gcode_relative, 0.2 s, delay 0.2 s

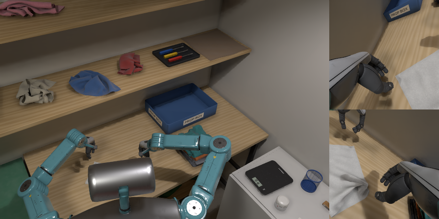R 529 -136 123, -8 8 -99, 97 21 -6, 29, tips 15 25 124, 21 69 125, 4 69 125. L 614 132 113, -11 0 -99, -96 27 10, 29, tips 16 -24 124, 21 -69 125, 4 -69 125. Base. Camera -462 19 1311, 74 -19 -65, -21 -98 4

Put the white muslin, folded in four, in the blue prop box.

T1 G91 G1 X8.9 Y3.2 Z-1.1 A0.7 B-0.6 C1.5 S28.9
T2 G91 G1 X-10.0 Y-2.4 Z0.0 A-1.2 B-0.8 C1.8 S29.2
